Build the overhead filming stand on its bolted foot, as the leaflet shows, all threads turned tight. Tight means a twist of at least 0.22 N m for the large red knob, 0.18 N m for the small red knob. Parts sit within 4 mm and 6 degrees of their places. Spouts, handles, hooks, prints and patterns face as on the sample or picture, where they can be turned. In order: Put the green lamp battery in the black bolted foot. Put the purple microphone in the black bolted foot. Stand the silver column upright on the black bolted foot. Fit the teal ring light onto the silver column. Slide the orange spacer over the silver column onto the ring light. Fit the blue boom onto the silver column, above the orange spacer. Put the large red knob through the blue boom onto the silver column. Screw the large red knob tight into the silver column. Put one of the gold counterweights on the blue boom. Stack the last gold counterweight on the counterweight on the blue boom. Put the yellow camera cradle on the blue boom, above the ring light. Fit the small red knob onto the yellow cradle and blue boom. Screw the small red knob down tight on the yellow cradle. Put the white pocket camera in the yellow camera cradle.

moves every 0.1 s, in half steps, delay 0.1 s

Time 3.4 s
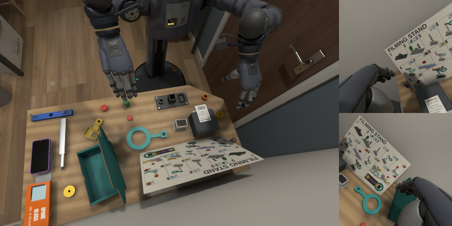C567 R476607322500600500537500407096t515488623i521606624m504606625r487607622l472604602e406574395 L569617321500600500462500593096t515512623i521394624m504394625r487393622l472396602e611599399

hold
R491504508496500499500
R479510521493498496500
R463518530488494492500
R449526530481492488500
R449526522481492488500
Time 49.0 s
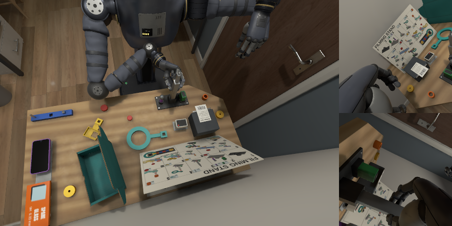C567 R523662349511521403599490509019t515529624i524561625m506564624r490542556l478542551e433668344 L581612368500600500511500599036t515479624i524428626m506427626r490460566l479461559e627611441

R500510500
R500510500
R500510500
R500510500
R500510500
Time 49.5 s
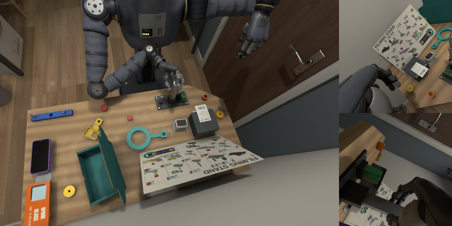C567 R523665349511521403599490509019t515529624i524561625m506564624r490542556l478542551e433669344 L581612368500600500511500599036t515479624i524428626m506427626r490460566l479461559e627611441

R498510499
R498510499
R500508500
hold
hold
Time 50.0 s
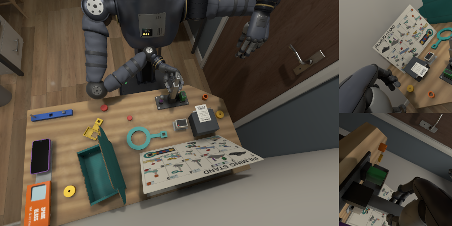C567 R523667349511521403599490509019t515529624i524561625m506564624r490542556l478542551e432670345 L581612368500600500511500599036t515479624i524428626m506427626r490460566l479461559e627611441

hold
R498502499499500502500t502517495i498490497m500491497
R498500499t500503500i500498500m500498500
Rt500499500i500501500m500501500
Rt500498500i500502500m500502500
Rt500497499i500503499m500504499
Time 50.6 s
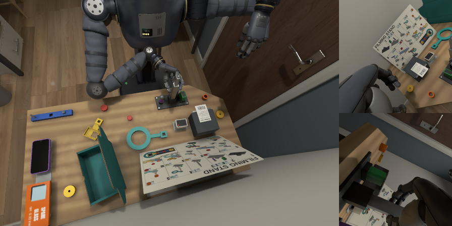C567 R523667349511520403599491510022t514527624i524563626m506565625r490542556l478542551e432670345 L581612368500600500511500599036t515479624i524428626m506427626r490460566l479461559e627611441

Rt500495500i500508500m500506500r500499501l500499501
Ri500508500m500507500r500497503
Rm500504500r500499506l501498505
R501498504t501496500i500505500m500504500r500499505l501499504
R499492516t501493500i500507500m500506500
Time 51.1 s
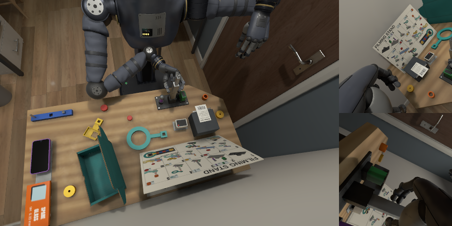C567 R523667349511520403599491509036t514522624i524572625m506573625r490540560l478540554e432670345 L581612368500600500511500599036t515479624i524428626m506427626r490460566l479461559e627611441

R496486526r500500502l501499503
R497468518r500500502
R500452500498498499500r500500502l500499502e517478485
R502438486496496499500r500500502l500500502e512464476
R503428478r500500502e508458473
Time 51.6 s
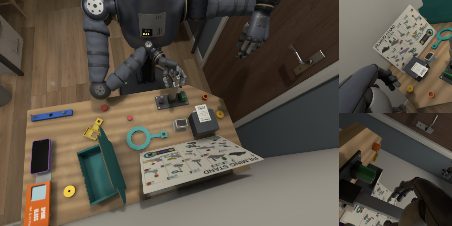C567 R523659351512519403599491511048t515515624i524579625m506578625r490540564l479539558e436669344 L581612368500600500511500599036t515479624i524428626m506427626r490460566l479461559e627611441

R501424475500496500500e508456475
R503420471502496501500e508452473
R503416470506498500500e512450474
R504412466510500501500e518444476
R504406459515502500500e522440477
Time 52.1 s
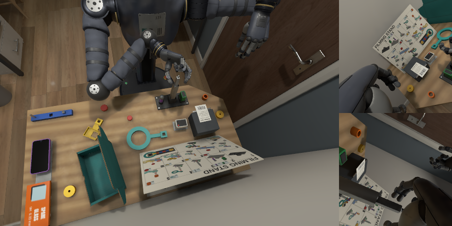C567 R524637344515522404599490513049t515515624i524579625m506578625r490540566l479539559e438656337 L581612368500600500511500599036t515479624i524428626m506427626r490460566l479461559e627611441

R501400456518504502500e520430475
R500398454521504500500e506400473
R499400449523506499500e491382476
R495404444528510498500e490402484
R488412438530510499500
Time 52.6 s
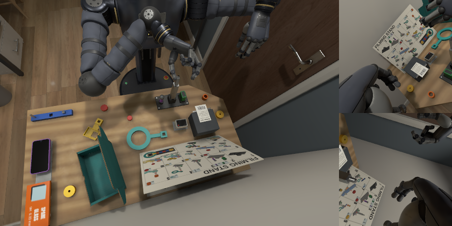C567 R524611331510540409599489506049t515515624i524579625m506578625r490540566l479539559e441633330 L581612368500600500511500599036t515479624i524428626m506427626r490460566l479461559e627611441

R482434431528510498500
R473458426526512498500
R463486419528514498500
R455504415530514497500
R461506417530514497500
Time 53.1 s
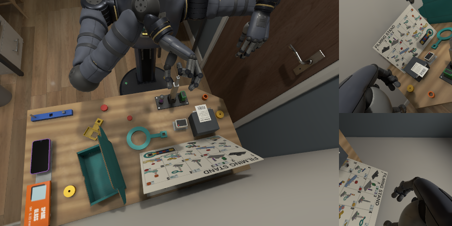C567 R516600312501564423599488492049t515515624i524579625m506578625r490540566l479539559e438623329 L581612368500600500511500599036t515479624i524428626m506427626r490460566l479461559e627611441

R470504423528512498500
R478516443524510497500
R482538463522510496500
R481566473526512498500
R478586476530514497500
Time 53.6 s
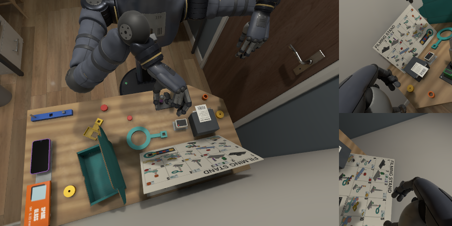C567 R509607296496581442597489478049t515515624i524579625m506578625r490540566l479539559e434625329 L581612368500600500511500599036t515479624i524428626m506427626r490460566l479461559e627611441

R479594479533514496500
R481598481535514496500
R478602485533514496500
R477604486531512495500
R477604486527508494500
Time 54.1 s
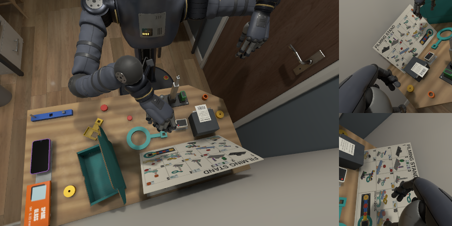C567 R503634292494595471593494463049t515515624i524579625m506578625r490540566l479539559e429640332 L581612368500600500511500599036t515479624i524428626m506427626r490460566l479461559e627611441

R477604486522506496500
R478606489515504498500
R478606489511502499500
R480602492507502498500
R480596492505502497500
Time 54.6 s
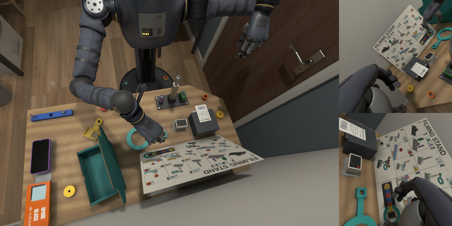C567 R497663289496599487591499458049t515515624i524579625m506578625r490540566l479539559e421657339 L581612368500600500511500599036t515479624i524428626m506427626r490460566l479461559e627611441

R483584493504500499500
R485570493503500499500
R491552495
R494532498500500500500
R498514499
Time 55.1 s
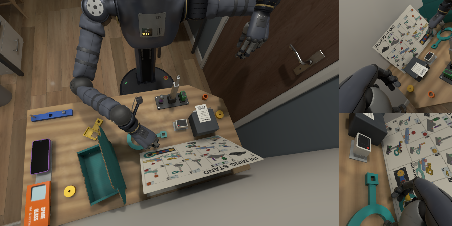C567 R493683288497599490591499458049t515515624i524579625m506578625r490540566l479539559e416666346 L581612368500600500511500599036t515479624i524428626m506427626r490460566l479461559e627611441

hold
hold
R499504502t500501500i500499500
R499518502t500505500i500495500m500496500
R499532502
R499534502i500495500m500496501
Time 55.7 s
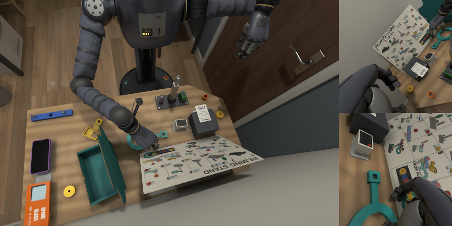C567 R493685288497599490591499458046t515516624i524577625m506578625r490540566l479539559e415668347 L581612368500600500511500599036t515479624i524428626m506427626r490460566l479461559e627611441

R499528502t500504501i500495500m500496501
R499516502t500503500i500495500m500495500
R500504500t500504500i500495500m500494500
Rt500505500i500495500m500494500
Ri500495500m500495500
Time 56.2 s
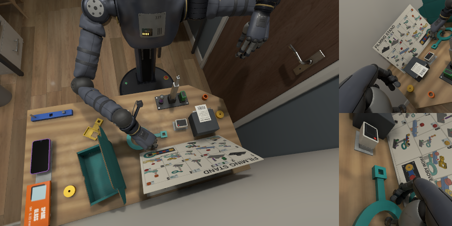C567 R493691288497599490591499458032t516522624i524569626m506570625r490540566l479539559e415670349 L581612368500600500511500599036t515479624i524428626m506427626r490460566l479461559e627611441

Rt499504500i500495500m500494500
Rt499505500i500494500m500494500
Rt500505500i500494500m500494500
Rt500505500i500494500m500494500
Rt500503500i500494500m500499500
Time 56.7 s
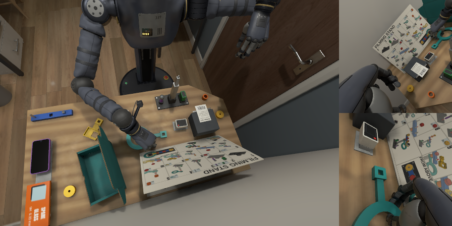C567 R493691288497599490591499458016t515529625i524560626m506561626r490540566l479539559e415670349 L581612368500600500511500599036t515479624i524428626m506427626r490460566l479461559e627611441

Rt500500499i500494500
Rt500503499i500498499m500497498
Rt501514496i499495497m499492496r500501499l500500499
Rt503525492i498491496m499488495r500500497l500500498
Rt504531488i497487494m499486493l501500497
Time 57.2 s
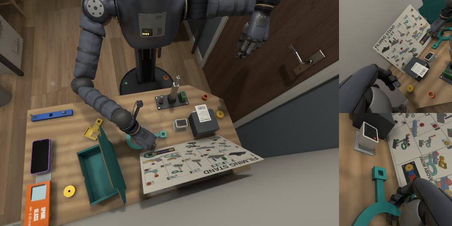C567 R493691288497599490591499458012t515530624i524555625m506559625r490540566l479539559e415670349 L581612368500600500511500599036t515479624i524428626m506427626r490460566l479461559e627611441

Ri497486494r500500497
Rr500500497l501501497
R500496500r500500497
R500482500i496486494r500500497l500500498
R497466501r500501497l500500498
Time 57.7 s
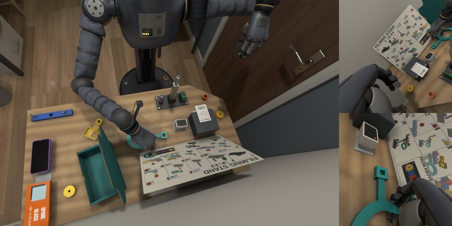C567 R493691288497599490591499458010t515532624i525555625m506558625r490540561l479540555e415670349 L581612368500600500511500599036t515479624i524428626m506427626r490460566l479461559e627611441

R494456513
R487452527503498499500
R476446549504494493500m499486494r500501498l500501499
R468438570506492489500
R469426572504490489500
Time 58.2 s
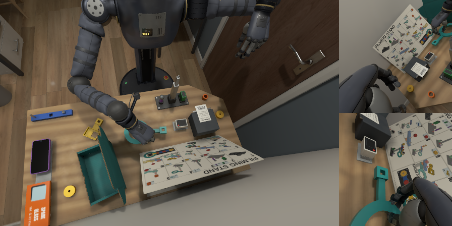C567 R490679294499600491591497460010t515532624i524556625m506558625r490541558l479540552e411667348 L581612368500600500511500599036t515479624i524428626m506427626r490460566l479461559e627611441

R478416564503488490500r499501499l500501499
R485406554502488492500
R491400548500488492500
R497398543499490496500
R501398542500492500500
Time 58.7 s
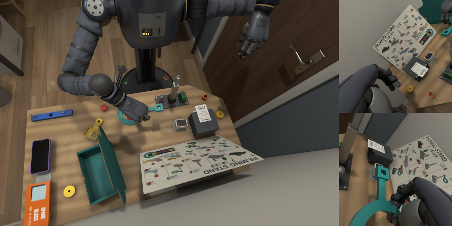C567 R485656311509599493594489469010t515532624i524556625m506558625r490542556l478541551e404662347 L581612368500600500511500599036t515479624i524428626m506427626r490460566l479461559e627611441

R512400543499494504500
R523404547498496506500e533426454
R538416552498500508500e524404457
R552432554499502510500e533402462
R566456556499504510500e546416468
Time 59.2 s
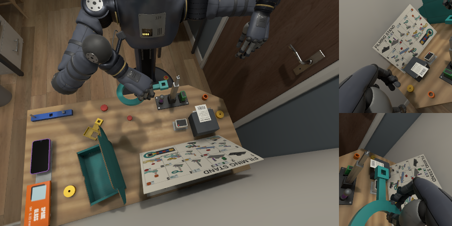C567 R490630323506599491596492473010t515532624i524556625m506558625r490542556l478541551e410643336 L581612368500600500511500599036t515479624i524428626m506427626r490460566l479461559e627611441

R572478552500504508500e551432476
R554496536501502504500e538464487
R529508520
R510518509t502529489i496485494r500501500
R501520503
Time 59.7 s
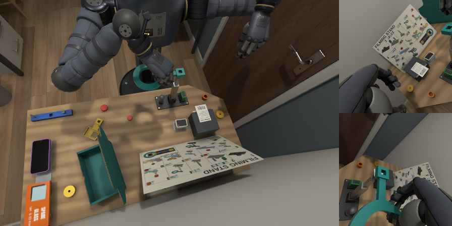C567 R504625335499600490596498471010t516532624i524556625m506558625r490542556l478541551e421628331 L582612368500600500511500599036t515479624i524428626m506427626r490460566l479461559e627611441

R500514500
hold
hold
hold
R500498500503496503500
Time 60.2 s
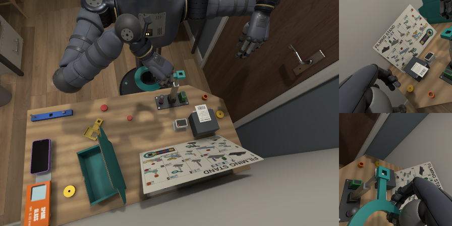C567 R504628335500600491596498471010t515532625i523556626m506557625r490543556l478541551e421630331 L581612368500600500511500599036t515479624i524428626m506427626r490460566l479461559e627611441

R500496500505490504500
R500496500505490504500
R499498502503492503500t501528488i498484493m500488494
hold
R500500500500498500500
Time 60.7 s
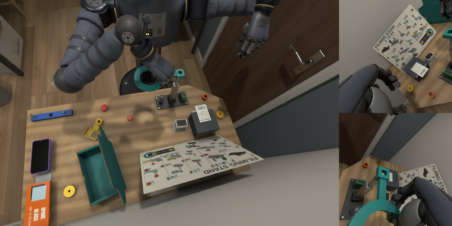C567 R504628335498600494597501477010t515532625i524556626m506557625r490543556l478541551e422630331 L581612368500600500511500599036t515479624i524428626m506427626r490460566l479461559e627611441

hold
hold
R500500500500502500500
R499500502497506501500
R499502502497508501500
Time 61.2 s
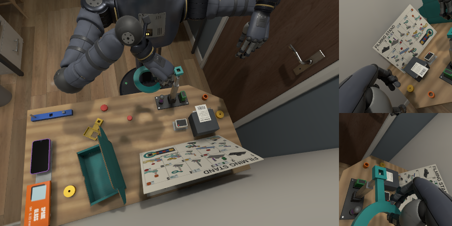C567 R504628335498600494597501477010t514532624i525555625m508558625r490543556l478541551e422630331 L581612368500600500511500599036t515479624i524428626m506427626r490460566l479461559e627611441

R500502500497506501500
R498504499497506501500
R500504500496506501500
R500502500496508501500t503529488i495486494m498487494
R500502500497506501500
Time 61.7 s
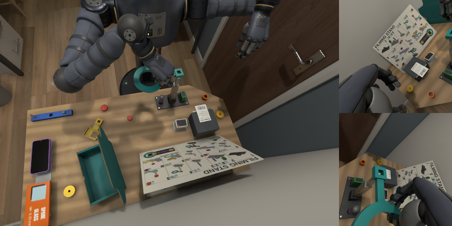C567 R504629335496599490596501471010t514532624i525555625m508558625r490543556l478541551e422629331 L581612368500600500511500599036t515479624i524428626m506427626r490460566l479461559e627611441

R500506500497504503500
R502508501497502503500
R502510501497500503500
R499510502497498503500
R499510502
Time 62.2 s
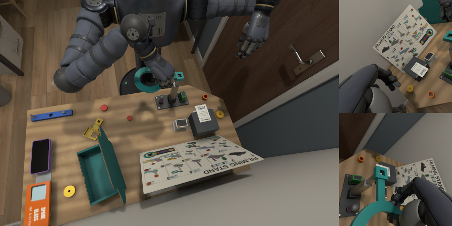C567 R505631335493599488595503468010t515532624i523556626m507558625r490543556l478541551e422629331 L581612368500600500511500599036t515479624i524428626m506427626r490460566l479461559e627611441

R500510500499500502500
hold
R500502500
hold
hold
hold
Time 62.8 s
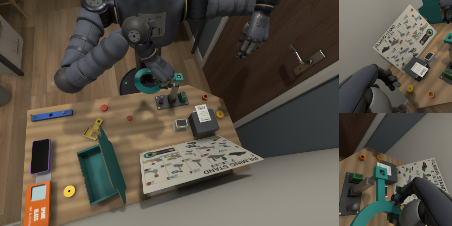C567 R504633335492599487595503469010t514532624i523555626m507558625r490543556l478541551e422630331 L581612368500600500511500599036t515479624i524428626m506427626r490460566l479461559e627611441

R502504501499500502500t504529488m498486493
R503508499498498506500
R503510499498498508500
R503510499496500507500e503486499
R502510501496500505500e492478500
R500510500e489486501
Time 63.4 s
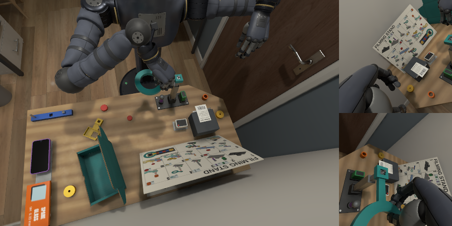C567 R505635335488598485595507470010t514532624i523555625m507558625r490543556l478541551e423629330 L581612368500600500511500599036t515479624i524428626m506427626r490460566l479461559e627611441

R500510500e491494501
R500512500e497502501
R500510500
R500510500
R500510500
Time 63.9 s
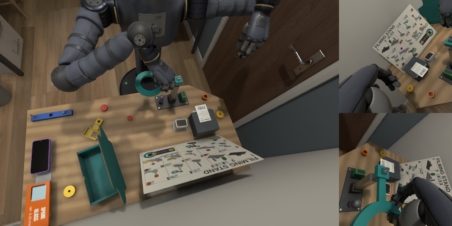C567 R505638335487598484595508470010t514532624i523555625m507558625r490543556l478541551e421628331 L581612368500600500511500599036t515479624i524428626m506427626r490460566l479461559e627611441

R498512499
R498510499
R500510500
R502510501
R500510500499502502500
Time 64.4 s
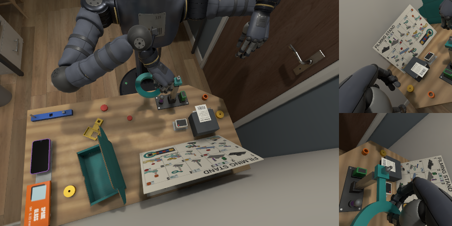C567 R505641335487598484595508470010t514532624i523555625m507558625r490543556l478541551e420630331 L581612368500600500511500599036t515479624i524428626m506427626r490460566l479461559e627611441

R500510500
R500512500
R500512500
R500510500
R500510500
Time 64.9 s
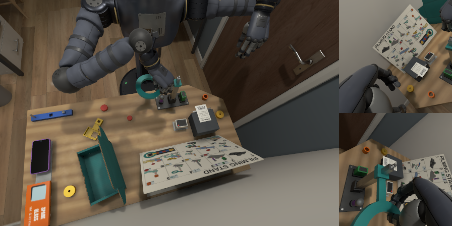C567 R505644335486598484595508469010t514532624i523555625m507558625r490543556l478541551e420631331 L581612368500600500511500599036t515479624i524428626m506427626r490460566l479461559e627611441

R500510500t505529488i497486494
R498510499
R498510499
R500508500
hold
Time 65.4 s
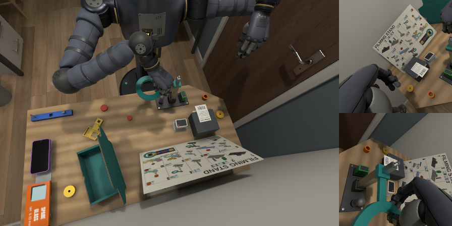C567 R505647335487598484595508469010t514531624i523555625m507558625r490543556l478541551e419633332 L581612368500600500511500599036t515479624i524428626m506427626r490460566l479461559e627611441

hold
R500498500t504525491i498488495m499488495
Rt502511497i499495498m499495498
R501498498500500500500t500499500i500501500m500501500
Rt500499500i500502500m500502500
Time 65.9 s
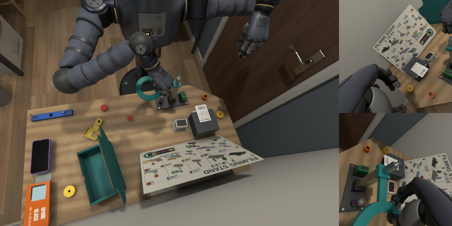C567 R505647335487598484595508469011t514530625i523555625m507558625r490543556l478541551e419633332 L581612368500600500511500599036t515479624i524428626m506427626r490460566l479461559e627611441

Rt500498500i500503500m500503500
Rt500497500i500504500m500504500
Rt500492499i500512500m500510500r500498503l500500502
Rt501493499i500512500m500510500r500497504l500499503
Rt501496500i501509500r500498506l501498506
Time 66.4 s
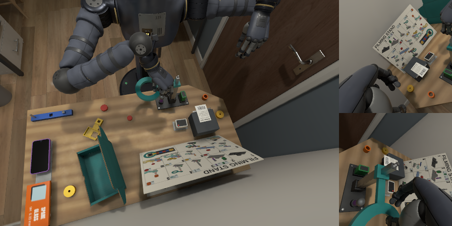C567 R505647335487598484595508469027t514523624i523565625m507567626r490542558l478541552e419633332 L581612368500600500511500599036t515479624i524428626m506427626r490460566l479461559e627611441

Rt501501500m500502500r500499505
Rt500502500r500500504l500500503 L500502500t500502501i500497500m500498500
R499492502l500500502 L495520496502500501500t500511501i500489500m500489500
R497480501r500500502l500500502 L492544491504502501500t500511500i500488500m500489500
R496468501 L488568484503504503500
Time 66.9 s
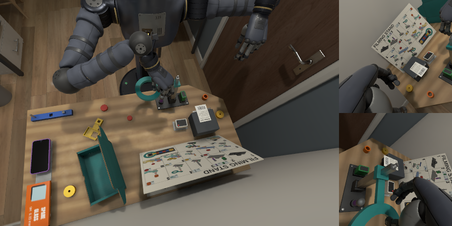C567 R505646335487598484595508469033t515523624i524571625m507571626r490540564l478540558e419633331 L581615367500600501511499599050t515485625i524421626m506421626r490460566l479461559e627611441

R491462503503502499500 L485586481505506504500
R467454511504506495500 L483596480505506504500
R440448517506512494500 L483598480504506501500
R426442523507516490500 L485598481502508501500
R423438526508522488500e419456523 L485598481498510499500
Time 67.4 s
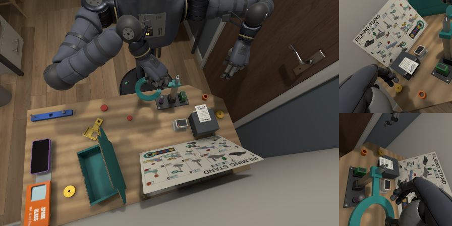C567 R496633338490599488593505463033t515523624i524571625m507571626r490540566l478539559e415627332 L577640362498600506517495598060t515491624i524415626m506416626r490460566l479461559e627617444

R427436525510524488500e422446528 L487600481495508496500
R434436523512524489500e439458527 L489600482493506496500
R443444520511520493500e445458529 L489596482492504498500
R453452517508516494500e451456531 L488590484492502500500
R462460513505512497500e466468523 L490580486492500500500
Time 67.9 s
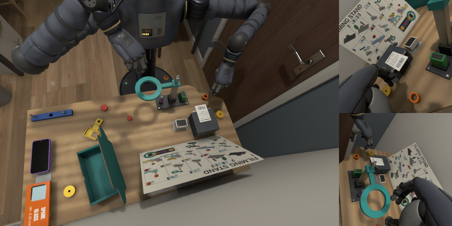C567 R478617344498600498584500445033t515523624i524571625m507571626r490540566l478539559e396616339 L573667357500600501523499597060t515491624i524415626m506416626r490460566l479461559e627621445

R471470512504508499500 L493568489494498500500
R486484506 L498554493
R496494501 L499540497
R500498500500500500500 L500524500
hold
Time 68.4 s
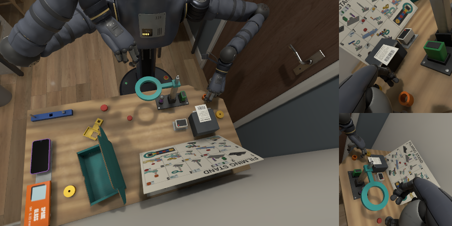C567 R473612346499600500581501441033t515523624i524571625m507571626r490540566l478539559e391611343 L572682355500600498522502597060t515491624i524415626m506416626r490460566l479461559e627624442

hold
hold
L499516497t500497500i500502500m500503500
L499532497t500494500i500504500m500505500e501500490
L501536498m500505500
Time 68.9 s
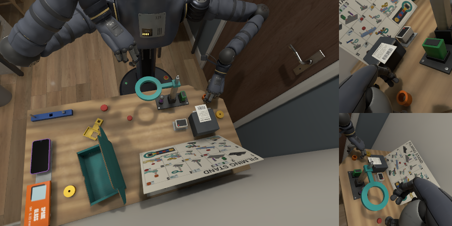C567 R473612346499600500581500441033t515523624i524571625m507571626r490540566l478539559e391611343 L572685354500600498522502597057t515489624i524416626m506418626r490460566l479461559e627625442

L501526498t500495500i500505500m500505500
L499516502t500496500i500505500m500506500
Lt500496500i500505500m500506500
Lt500496500i500506500m500506500
Lt500496500i500506500m500506500
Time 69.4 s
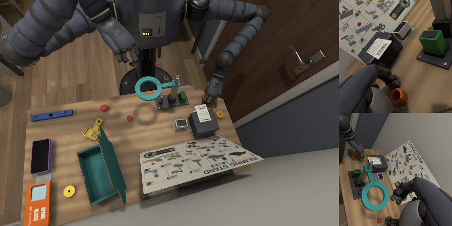C567 R473612346499600500581500441033t515523624i524571625m507571626r490540566l478539559e391611343 L572690354500600498522502597041t515482624i524424626m506427626r490460566l479461559e627625441

Lt500496500i500506500m500506500
Lt500496500i500506500m500506500
Lt500496500i500506500m500506500
Lt500496500i500506500m500506500
Lt500496500i500506500m500506500
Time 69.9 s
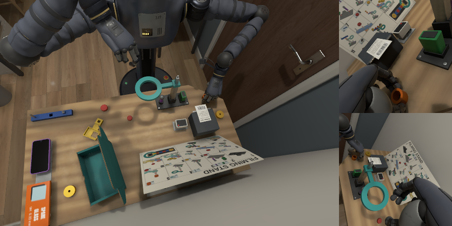C567 R473612346499600500581500441033t515523624i524571625m507571626r490540566l478539559e391611343 L572690354500600498522502597026t515476624i524434626m506436626r490460566l479461559e627625441

Lt499500500i500507500m500501500
Lt500494499i500503499m500503498
Lt501487497i499504498m500505497r500500497l500500498
Lt502482495i499505497m500507496
Lt502486497m499505498r500500497l501500497
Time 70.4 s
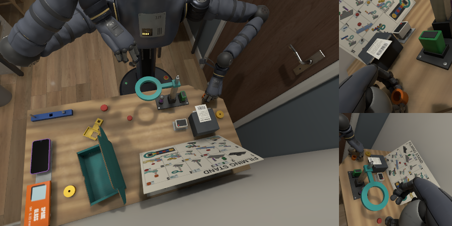C567 R473612346499600500581500441033t515523624i524571625m507571626r490540566l478539559e391611343 L572690354500600498522502597023t515475624i524437626m507438625r490459565l479461558e627625441

Lm499506498r500500497
Lr500500497l501499498
L498498499i498507498r500500497l500500498
L498482499
L498460499t501487497r500500497l500500498
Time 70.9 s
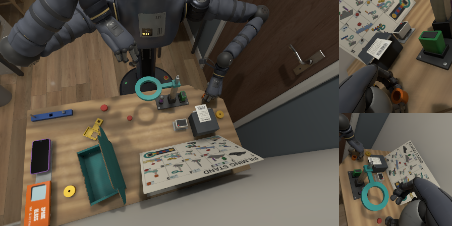C567 R473612346499600500581500441033t515523624i524571625m507571626r490540566l478539559e391611343 L572689354500600498522502597022t516475624i524436625m506439625r490460560l479460555e627625440

L497432497
L488412492
L467410483499502502500r500499498l500499498
L448416473t500486497
Re500500500 L435422467501502503500t500485496i499508498e493476414
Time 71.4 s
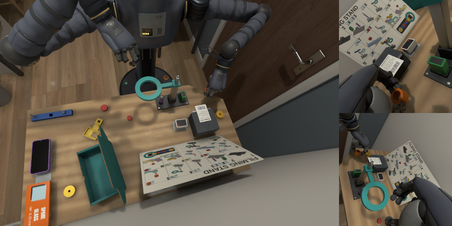C567 R473612347499600500581500441033t515523624i524571625m507571626r490540566l478539559e391611343 L567669352499600497523503597022t516475624i523436625m506439625r490459557l479460552e627622438

L427424465501504503500m500506498r499499499l500499499e486468403
L430418470500504500500t501485496m500507497e484462411
L438412478500504500500i499509498r499498499
L449404490
L454400498t501484496
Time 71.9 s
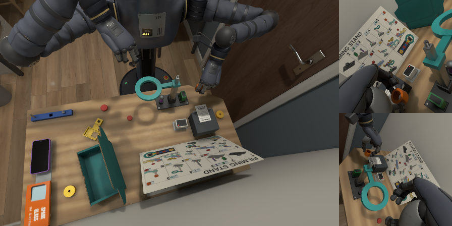C567 R473612346499600500581501441033t515523624i524571625m507571626r490540566l478539559e391611343 L549646344498600498526503597022t515474624i524437626m506439625r490457556l478458551e624613415

L448406505i498509497
L435420507t502483495
L421440505503500499500e451438436
L415458503
L432482502
